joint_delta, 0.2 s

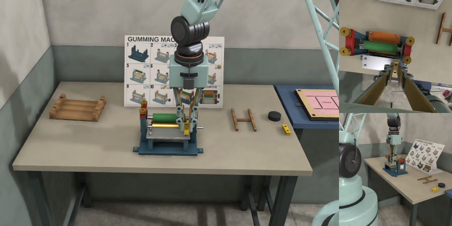R joints 50 30 122 0 28 40, 424 -479 936, 0 0 -100, -100 0 0, 15. Torso joints 98. Base. Camera 468 509 1627, 1 -84 -55, -100 -2 1

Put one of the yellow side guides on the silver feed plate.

R500505502500493500493 B500500500
